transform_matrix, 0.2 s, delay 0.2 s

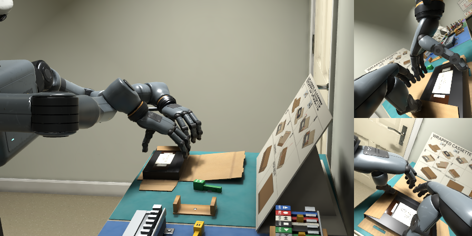R 518 84 59, 2 21 -98, 100 -6 1, 96, tips 15 -16 120, 30 110 121, 6 111 123, -18 111 119. L 568 143 61, 33 -37 -87, -56 66 -50, 43, tips 17 -18 123, 26 -78 125, 6 -77 124, -15 -78 121. Camera 754 -1203 560, -14 94 -30, 99 13 -5
right matrix: 0.056 0.998 0.023 0.518 0.977 -0.059 0.207 0.084 0.208 0.010 -0.978 0.059; gripper: 0.096; thumb: 0.015 -0.016 0.120; index: 0.030 0.110 0.121; middle: 0.006 0.111 0.123; ring: -0.018 0.111 0.119
left matrix: -0.758 -0.561 0.332 0.568 -0.652 0.659 -0.374 0.143 -0.009 -0.500 -0.866 0.061; gripper: 0.043; thumb: 0.017 -0.018 0.123; index: 0.026 -0.078 0.125; middle: 0.006 -0.077 0.124; ring: -0.015 -0.078 0.121

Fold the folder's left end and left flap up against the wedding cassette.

right matrix: 0.057 0.998 0.021 0.520 0.977 -0.060 0.205 0.084 0.205 0.009 -0.979 0.066; thumb: 0.016 -0.017 0.120; index: 0.029 0.110 0.121; middle: 0.006 0.111 0.122
left matrix: -0.760 -0.561 0.327 0.569 -0.649 0.664 -0.372 0.146 -0.008 -0.495 -0.869 0.052; gripper: 0.060; thumb: 0.012 -0.001 0.123; index: 0.027 -0.079 0.125; ring: -0.016 -0.078 0.121
